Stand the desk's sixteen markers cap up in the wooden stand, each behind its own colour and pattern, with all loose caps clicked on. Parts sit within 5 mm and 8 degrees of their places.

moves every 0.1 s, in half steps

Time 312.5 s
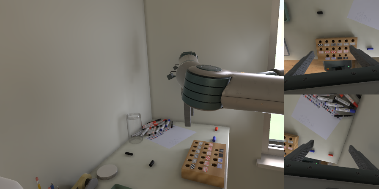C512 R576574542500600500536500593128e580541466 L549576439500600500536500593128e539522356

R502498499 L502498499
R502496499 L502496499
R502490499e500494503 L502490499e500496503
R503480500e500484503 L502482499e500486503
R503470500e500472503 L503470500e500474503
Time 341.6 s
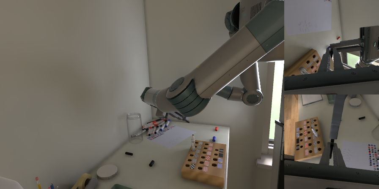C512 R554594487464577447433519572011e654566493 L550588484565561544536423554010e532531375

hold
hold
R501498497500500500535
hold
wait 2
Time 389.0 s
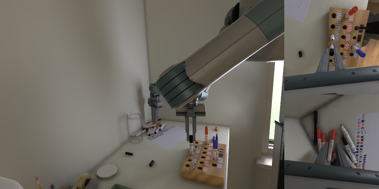C512 R516624568494599510549512413026e578557499 L551603442500600500597500474015e524521363

hold
hold
hold
R500508500500500500496
R500518500
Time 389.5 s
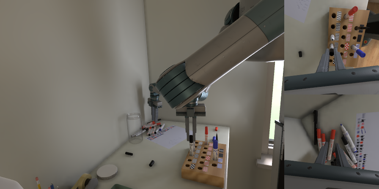C512 R515624568494599510549512413025e578557499 L551603442500600500597500474015e524521363

R501530502
R499534503
R499536503
R499534503
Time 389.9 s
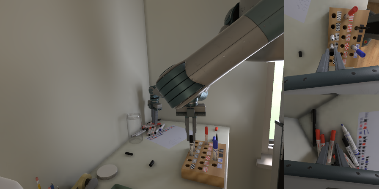C512 R515629568494599510549512413022e578557500 L551603442500600500597500474015e524521363

R501528502
R500522500
hold
hold
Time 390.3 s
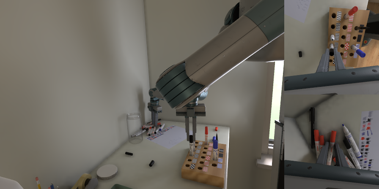C512 R515633569494599510549512413022e578557501 L551603442500600500597500474015e524521363

R502500499
hold
hold
L501498497
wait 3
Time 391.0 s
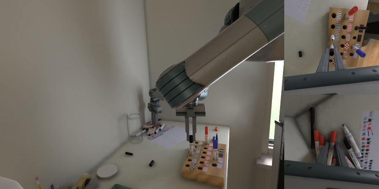C512 R515634569494599510549512413022e578557501 L551603442500600500597500474015e524521363

R501498497500500500487 L502498499500500500517
hold
hold
hold
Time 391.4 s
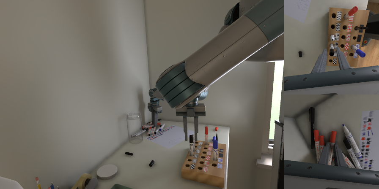C512 R515634569494599510549512413015e578557501 L551603442500600500597500474032e524521363

R501492497 L501494497
R503476497501500502504 L501478497
R502456490503496503500 L497456499503504501500
R502430473506484508500 L487430501508514499500
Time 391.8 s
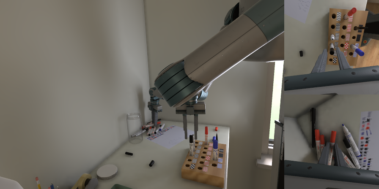C512 R515630568493599511549513414015e578557500 L551599442500600500596500473032e523520363

R501416447509464516500 L474414505516528496500
R499410416514438529500 L458410509523544492500
R496414384520414537500 L445412515530556489500
R494416363523396544500e643552428 L437416516534564488500
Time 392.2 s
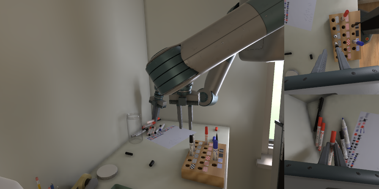C512 R514617556475596514571527435015e588563489 L545586443506599511588500452032e518511356

R493414351525388548500e656546449 L434416517537568489500
R495408346524384551500 L434416517538570488500
R495402339525382553500 L434416519538570488500
R498394336525382553500 L434416517538570488500
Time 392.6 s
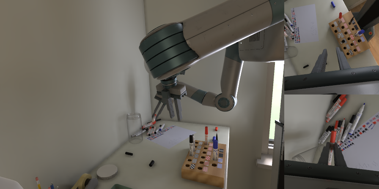C512 R513603533447584502584553490015e612569482 L534573446520595526565507424032e515499346

R499392335525382553500 L435414517538570488500
R503390334525382553500 L435414515538570488500
R507390332523380553500 L436414514541570489500
R511388330523380553500 L436414514541572489500
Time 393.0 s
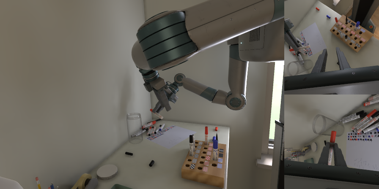C512 R513587508433569474556570544015e629570489 L524560448537587533534521408032e514494342

R516388328523378553500e521486602 L437414511538572488500
R520388326525378554500e489484602 L437414511538572488500
R524388327525376554500e454482602 L439414509538570488500
R528390330525376554500e420478599 L440416506538570488500
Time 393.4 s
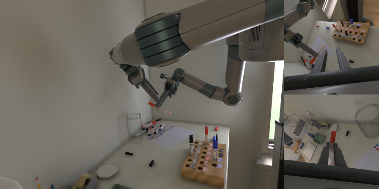C512 R515570481442557442496569572015e631568504 L513548450555577532500539408032e512493349

R529394338525378553500e390474588 L449426507537566489500
R529402353523388549500e374472571 L469448509531556491500
R525420381519406540500e378472550 L497480512524540494500
R520444420514436527500 L527514517514524496500
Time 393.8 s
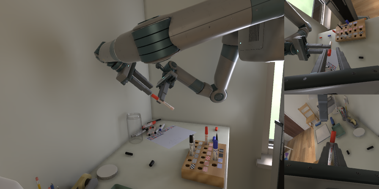C512 R519556460468554422441553561015e615564516 L508540452568569526477553419032e510491362

R515466453507462517500 L546536515
L549542514
R504492490502492504500 L540534511
L525520507
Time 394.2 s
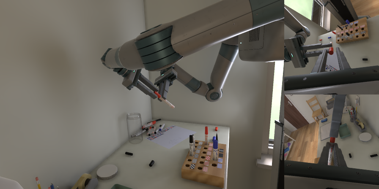C512 R520553456475555420432548555015e608563518 L515546454569568525475555420032e512496364

hold
hold
hold
hold
L503498497500500500477
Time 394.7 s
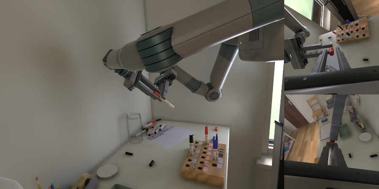C512 R520553456475555420432548555015e607562518 L515547455569568525475555420032e512497364

hold
hold
hold
hold
hold
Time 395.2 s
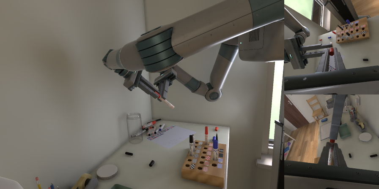C512 R520553455475555420432548555015e607562518 L515547455569568525475555420016e512497364

R504498498500500500531
hold
hold
hold
R503494503 L500496496
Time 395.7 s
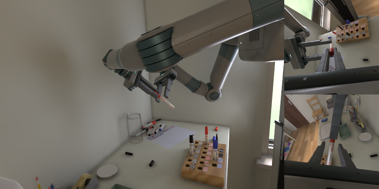C512 R520553456475555420432548555046e607562518 L515547455569568525475555420016e512497364

R506488515500502500500 L493490490501502502500
R509488535499510498500 L495488483501504506500
R507502562496526495500 L510492476498508516500
R499532585493548488500e584514497 L537504474498512525500e494480466
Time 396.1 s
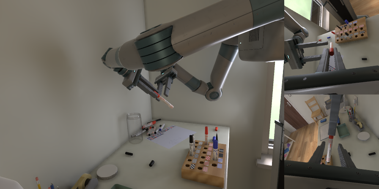C512 R521552460472555421435549557046e610562520 L515546453567570524472554421016e512496362

R488572601490572482500e616526461 L570518477494516533500
R481604608488592477500e631532420 L594528480495520539500
R476626612488604472500e629532389 L608534482494522542500
R477636619487610471500e609528367 L611536481495522544500
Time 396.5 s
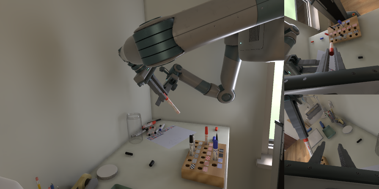C512 R518565476448555435469559575046e629566512 L526550450554583516455544422016e511493357

R481640623489610468500e580522355 L612536483495522544500
R492638629488608462500e546516359 L610536484495522544500
R510630637488602455500e514510379 L611534485495524544500
R529622644486598447500e485508404 L612534487495524544500
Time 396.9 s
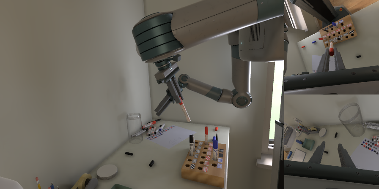C512 R516586495430563466524565572046e639569492 L543556447534594508437529428016e510491358

R543614647485594443500e460506432 L612534487495524544500
R550610648481590441500e437506455 L608534489494522542500
R554606649481590441500 L602540489495520539500
R552600647479590441500 L587552491495518535500e518538594
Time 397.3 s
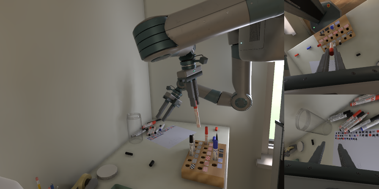C512 R522603518442581490571556542046e633570483 L560562446512599501424510436016e510491371

R546586648481590445500 L564576492498514525500e525556570
R537570647481590451500 L541600494498508516500
R526552648485590459500 L522618495
R517536638487586464500 L509620496
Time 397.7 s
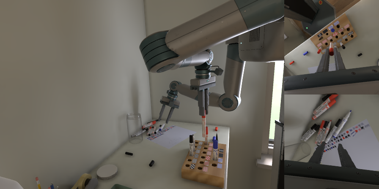C512 R529616542464593503593536497046e617570486 L568575445501600499420500440016e514500380

R510522615491572473500 L505602496
R507512584494554481500 L503576497
R503504549
R502500521499516494500 L504520498
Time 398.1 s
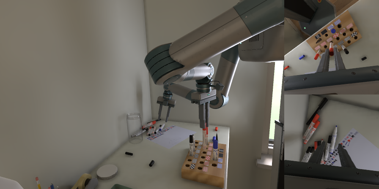C512 R530619557478597508591523465046e604568492 L568589445500600499420500440016e518508379

hold
hold
L501498497
hold
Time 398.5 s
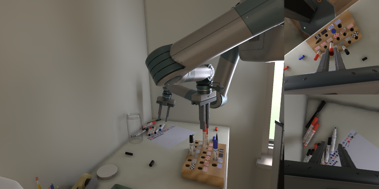C512 R530620558480598509590522463046e602567492 L568590445500600500420500440016e518509379

hold
hold
R500506500500500500460 L501502497
R496518500500498500460 L499504498
R492534501500498500460 L499508498
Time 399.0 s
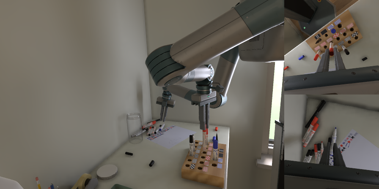C512 R529621558480598508590522463002e602567492 L568591445500600500420500440016e518509379

R490544502501498502489 L499510498
R492544501 L501512497
R494536502 L501512497
R500526500 L502512499
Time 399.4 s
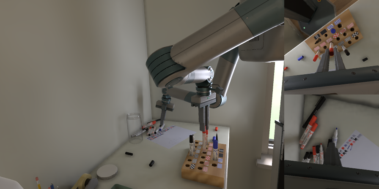C512 R528628559479597508590522464000e602567493 L568593445500600500420500440016e518510378

R504518498 L502512499
R511512495 L502516499
R518506490 L501522497
R523508488 L501538497
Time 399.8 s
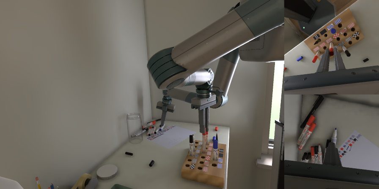C512 R529630558479597509590523464000e603567492 L568596445500600500420500440016e519511378

R525508487 L501552497
R527508486 L502552499
R527506486 L502542499
R527504486 L502524499
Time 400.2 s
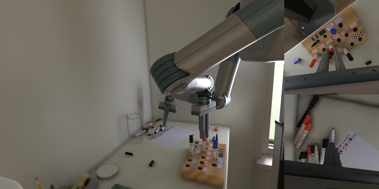C512 R533630557479597509590523464000e606568490 L568603445500600499420500440016e521515378

R525500487
R517478488
R507462486
R495454483
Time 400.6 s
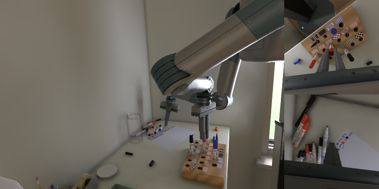C512 R535628555479597509590523464000e609569488 L568604445500600500420500440016e521516378

R487456479
R486470482
R493482488
hold
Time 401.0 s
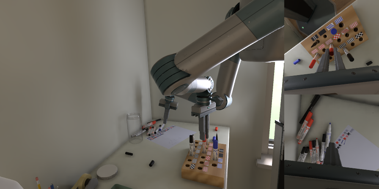C512 R533623553479597509590523464000e607568487 L568604445500600500420500440016e521516378

hold
hold
R498484501498502501500
R492472506495506504500
R472460521489516511500
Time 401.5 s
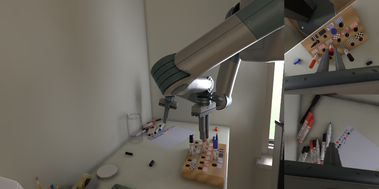C512 R533622553479597508590523463000e606568487 L568604445500600500420500440016e521516378

R451456538482526519500e448484535
R428464557477534523500
R415476571474540522500
R411492581474542520500
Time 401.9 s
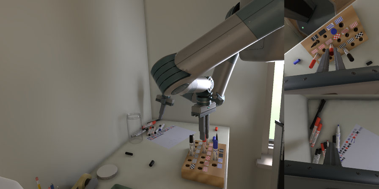C512 R524617561470595502580527447000e597565493 L568604445500600500420500440016e521516378

R416506584473540518500
R434514576476536515500
R454518561481528510500
R475512539487518505500
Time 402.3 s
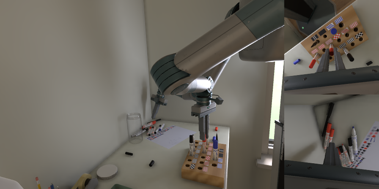C512 R512619573462592495566524428000e584559504 L568604445501600499420500440016e521516378

R489506520
hold
R500498500501502502500
hold
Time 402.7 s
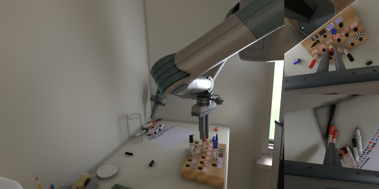C512 R510620575461592494562522425000e583558507 L568604445500600500420500440016e521516378

hold
R499508498
R494520496500502500500
R488534497
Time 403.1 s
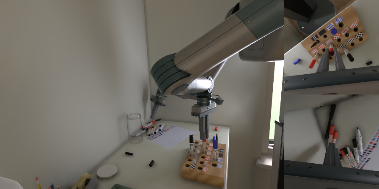C512 R510621575460592495562523425000e583558507 L568604445500600500420500440016e521516378

R482542494
R483540496500502500500
R487534495
R493524494
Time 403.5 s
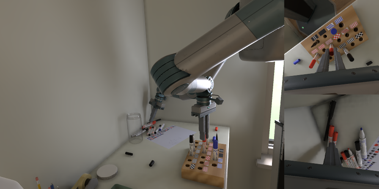C512 R507627575460592495561522424000e581557508 L568604445500600500420500440016e521516378

R500518489
R507510486
R513506479
R518508475
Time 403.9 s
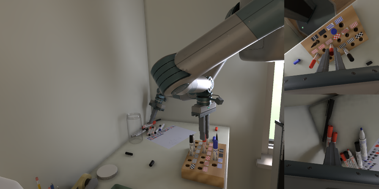C512 R508629574460592495561523424000e582557507 L568604445500600500420500440016e521516378

R518508475
R520508474
R520506474
R518500475
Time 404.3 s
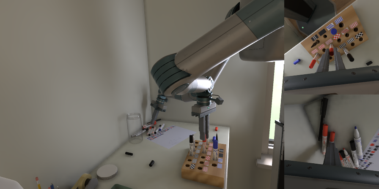C512 R510630570460591495561523424000e584559503 L568604445500600500420500440016e521516378

R515490479501500497500
R507474486503502486500
R499458494506504473500
R492456501510506463500
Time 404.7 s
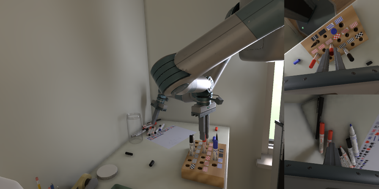C512 R512628568465594497562520424000e584560500 L568604445500600499420500440016e521516378

R492464506512508458500
R494478507509506466500
hold
hold
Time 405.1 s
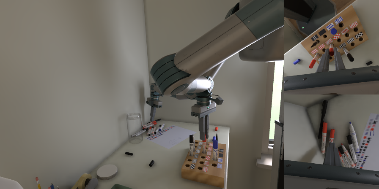C512 R510624569482598502562513423000e576556502 L568604445501600500420500440016e521516378

R502494499
hold
hold
hold
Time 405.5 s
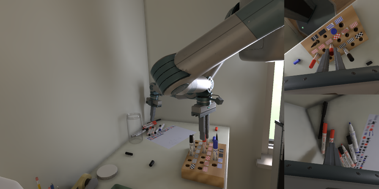C512 R510623569484599503562512423000e576555502 L568604445500600500420500440016e521516378

hold
R500508500511500500520
R500518500521500498500
R500530500525500498500
R497534503525500498500
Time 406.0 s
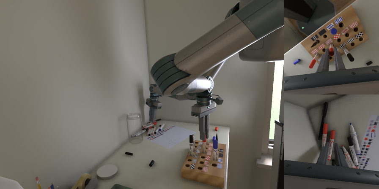C512 R510626569485598510562517424020e577557499 L568604445500600500420500440016e521516378

R498536505
R498534505
R497528503
R497522503
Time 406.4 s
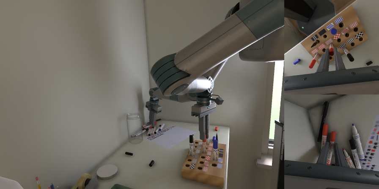C512 R510631570486598517562522425020e579557498 L568604445500600500420500440016e521516378

hold
hold
hold
hold
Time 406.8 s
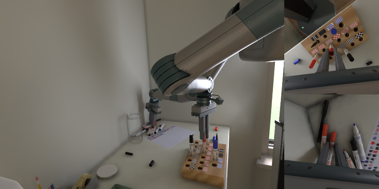C512 R509633571486598517562522425020e578557499 L568604445500600500420500440016e521516378

R502498499500500500489 L501502497500500500517
hold
hold
hold
R502496499 L502494499
